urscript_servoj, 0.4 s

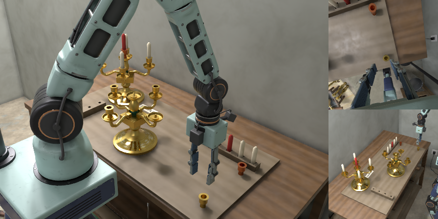R joints 33 27 8 129 -7 25 -19, 362 -158 940, 1 1 -100, 1 -100 -1, 50. Torso joints 441. Base. Camera -275 -615 1613, 62 60 -51, 70 -71 1
servoj([0.5736, 0.4635, 0.1383, 2.2524, -0.1279, 0.4293, -0.3400])
rq_move(163)
set_torso([0.441])
set_base([0.000, 0.000, 0.0000])

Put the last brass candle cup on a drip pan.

servoj([0.5675, 0.6100, 0.1007, 2.2208, -0.1601, 0.3166, -0.3393])
set_base([0.000, 0.000, 0.0001])
